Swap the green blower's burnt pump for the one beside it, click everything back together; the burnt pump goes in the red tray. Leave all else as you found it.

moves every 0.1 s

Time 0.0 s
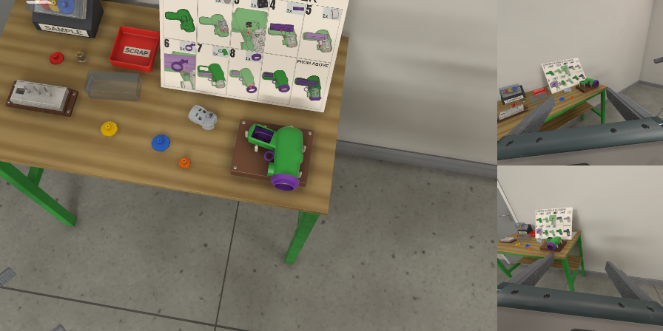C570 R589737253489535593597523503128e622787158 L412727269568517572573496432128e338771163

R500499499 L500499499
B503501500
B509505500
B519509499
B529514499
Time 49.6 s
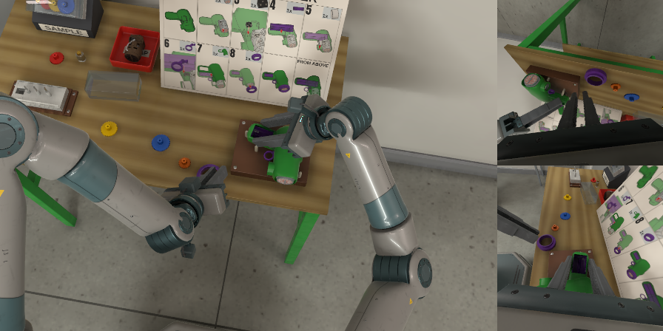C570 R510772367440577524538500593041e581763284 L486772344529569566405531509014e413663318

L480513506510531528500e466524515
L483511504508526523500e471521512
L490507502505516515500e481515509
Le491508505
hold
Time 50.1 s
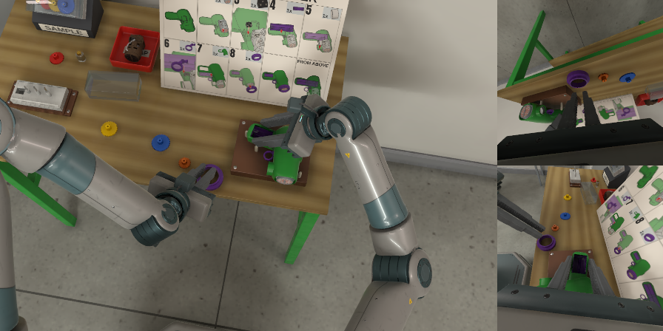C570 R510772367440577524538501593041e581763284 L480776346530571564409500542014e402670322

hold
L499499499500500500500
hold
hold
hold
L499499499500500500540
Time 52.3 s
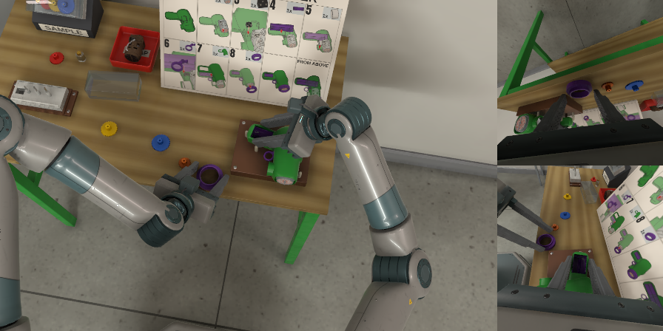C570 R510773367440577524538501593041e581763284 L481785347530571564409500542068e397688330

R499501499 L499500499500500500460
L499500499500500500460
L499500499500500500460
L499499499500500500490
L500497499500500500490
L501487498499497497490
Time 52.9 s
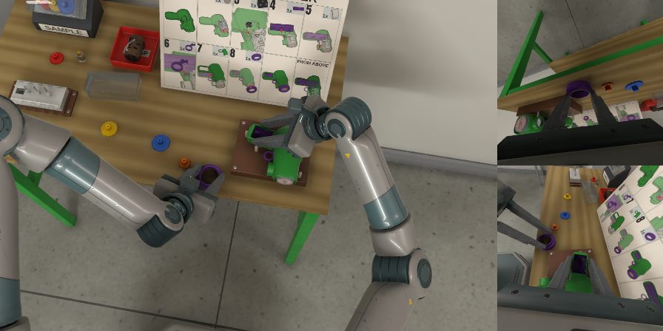C570 R510773367440577524538501593041e581763284 L481786347530571564409500542049e397688330

L504476496498493493500
L509473492494483485500
L515477487491474477500
L518484484489467472500e513523508
L520488483489464469500e520528509
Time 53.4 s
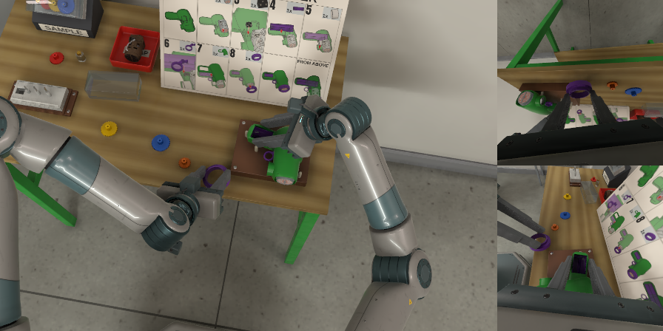C570 R510773367440577524538501593041e581763284 L485777344529570565404524517049e398690330

L520489483489463468500
L520491483488463468500
L520491483488463468500
L519492483488463468500
L520493483489463467500
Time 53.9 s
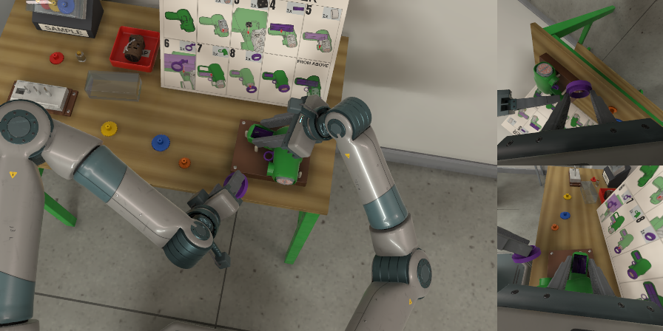C570 R510773367440577524538501593041e581764284 L494773337525570567430561462049e408703333

L520494484490463467500e529533503
L520496486490463467500e532517499
L521497487490463467500e534500496
L521499488490463467500e533492495
L521500489491463467500e533489494
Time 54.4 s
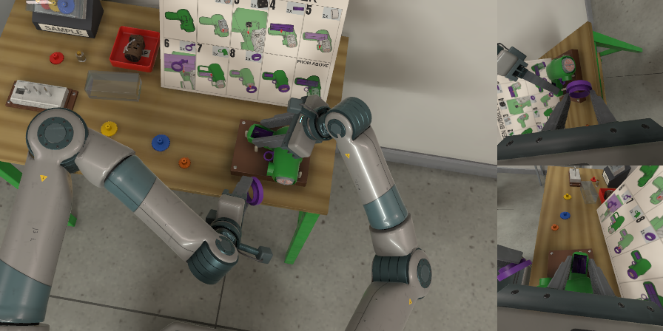C570 R510773367440577524538501593041e581764284 L503772331521569569494571430049e421709333

L520502490491463467500e532490493
L521503492492463467500e532491492
L521504493492464467500e531491491
L521505493492464466500e530491490
L521505493492463466500e528496491
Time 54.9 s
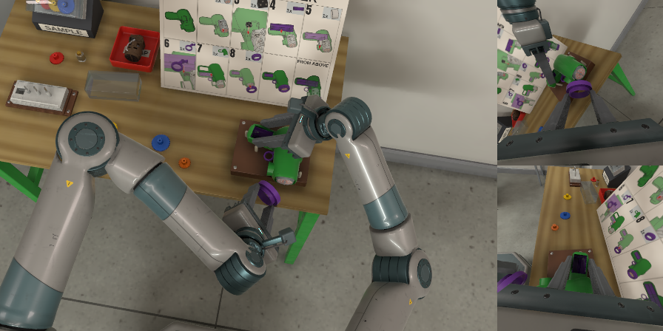C570 R510773367440577524538501593041e581763284 L511773328517569570554553435049e435705329

L521505493492463466500e527501491
L521505494492464467500e524511493
L520506497493466469500e520508494
L516507505495474476500e512509497
L512507513497482484500e504508500
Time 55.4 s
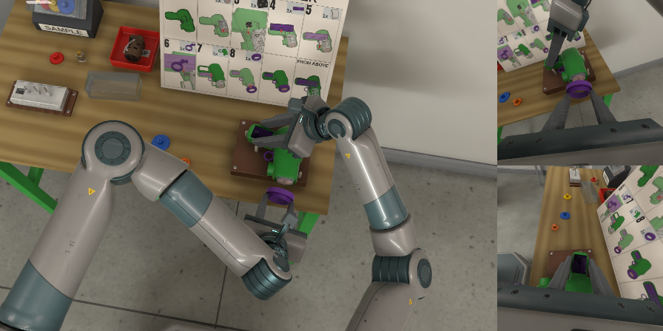C570 R510773367440577524538501593041e581764284 L521776327513570570596507475049e445706326

L507505513498491492500e500507501
hold
hold
hold
hold
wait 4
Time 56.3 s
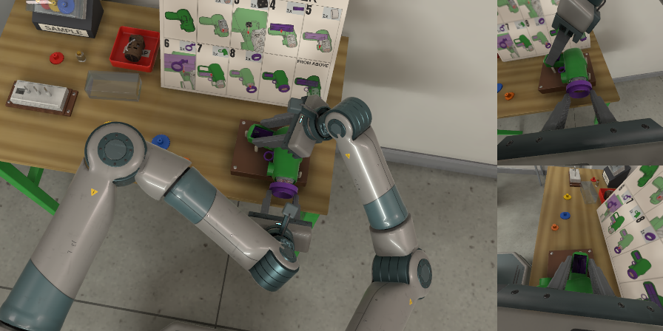C570 R510773367440577524538501593041e581763284 L523778330512571570598500482049e445708326

L500499504500499499500
L501499509
L501499512
L501500512
L500500511501500499500
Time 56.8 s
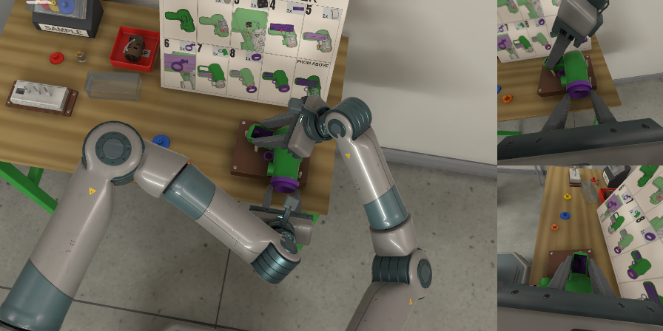C570 R510773367440577524538501593041e581763284 L523778333512571570599500483049e444708327

L500501511
L501502510
L501502511
L501503512
hold
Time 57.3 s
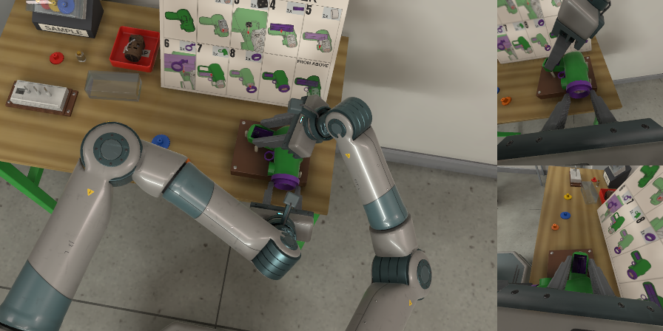C570 R510773367440577524537500593041e581763284 L524778335512571570599499483049e443709327

hold
hold
L499501505
L498500500
L498499496
R499501499 L498499494
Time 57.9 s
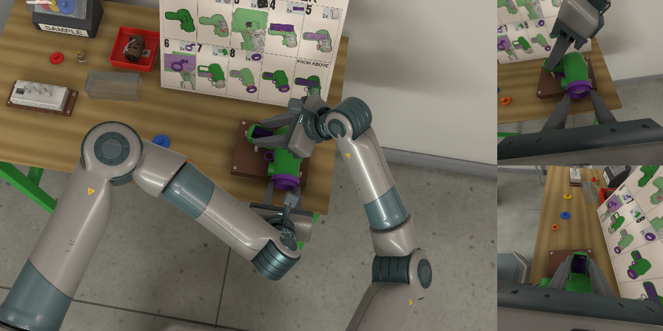C570 R510773367440577524538500593041e581763284 L524778335513570570599499483049e443709327

hold
hold
hold
hold
hold
R499501501500500500521 L499499497500500500523
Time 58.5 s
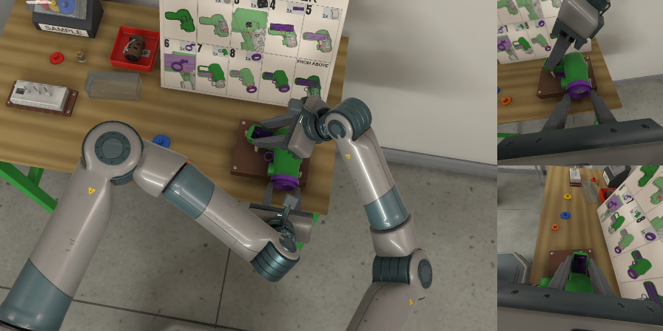C570 R510773367440577524538500593041e581764284 L524778335513570570599499483049e443709327

L499499499
L499499501500499499500
R500498498 L498498500
R503491497 L497497492
R509481495 L496492483
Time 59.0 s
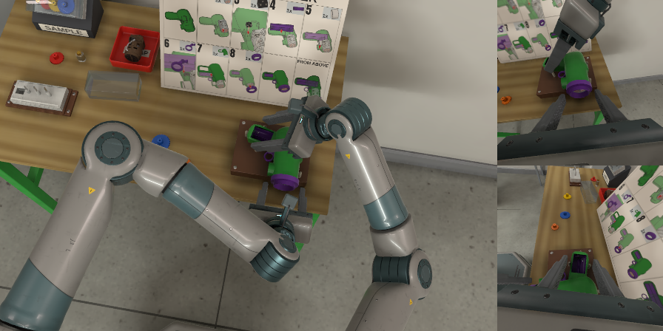C570 R510774367440577524538501593062e582764284 L523778335513570570599498483072e443709327

R514468493 L495483473e508488495
R519459491 L494474468e511473491
R521452490 L493466466e512459487
R523449490 L493463467e511450484
R520453491 L494466471e509451483
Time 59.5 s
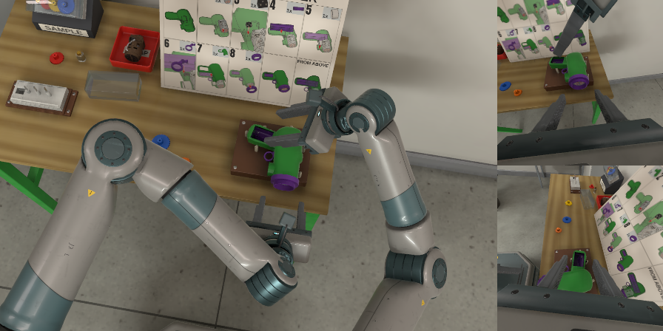C570 R518757364440577524538500593062e586755284 L521768322513570571599498483072e447697323

R516461493 L495472476e506462486
R509476495 L496482485
R504488497
hold
hold
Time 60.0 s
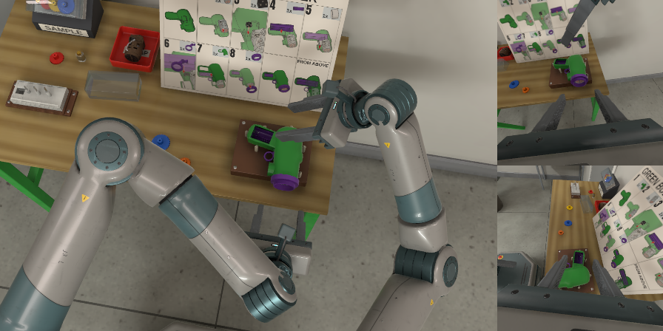C570 R523747362440577524538501593062e588749285 L520761316513570570599498483072e449687319

hold
hold
hold
hold
hold
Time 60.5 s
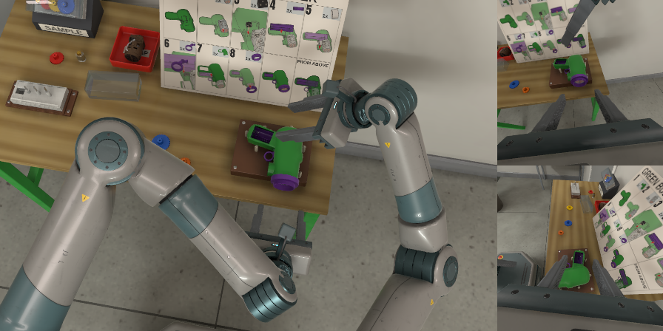C570 R523747362440577524538501593062e589749285 L520761316513570570599498483072e449687319

hold
hold
hold
hold
hold
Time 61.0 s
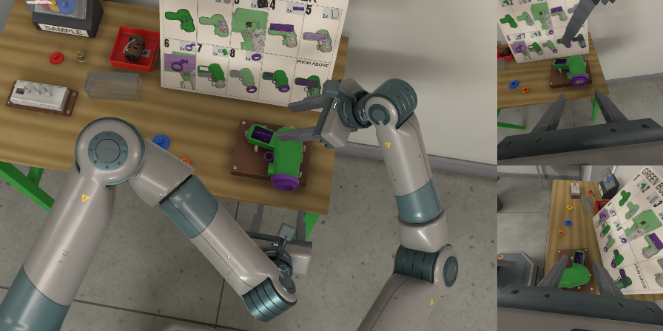C570 R523747362440577524538501593062e589749285 L520761316513570570599498483072e449687319

done
